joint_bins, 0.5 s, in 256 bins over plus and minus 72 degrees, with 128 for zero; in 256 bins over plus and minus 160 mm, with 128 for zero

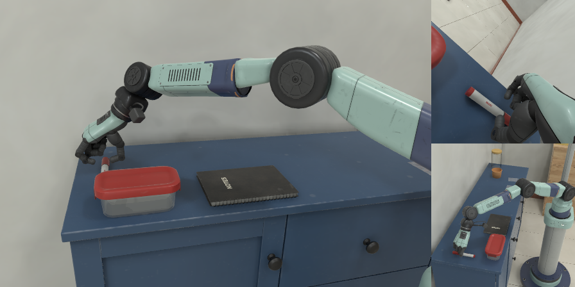R joints 48 72 2 27 25 52 -62, 630 -557 26, -1 -14 -99, 100 1 -1, 19, tips 17 23 107, 17 71 108, 6 43 74, -10 40 67, -21 39 60. Camera 570 279 406, -25 -90 -37, -97 25 3

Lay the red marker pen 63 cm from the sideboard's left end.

129 131 129 130 128 125 125 34 128 132 128 128 124 128 128 128 127 128 128 128 128 128 128
